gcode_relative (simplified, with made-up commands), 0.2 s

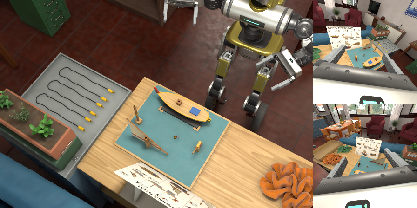R 360 -235 556, 88 37 -29, 42 -89 15, 110. L 390 167 457, 74 -61 -27, -63 -77 1, 110. Base. Camera 1211 240 1681, -37 -29 -88, -49 87 -8

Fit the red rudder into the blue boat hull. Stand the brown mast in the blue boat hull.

T2 G91 G1 X0.4 Y0.3 Z0.5
M100 (base) 47.5 1.1 3.3
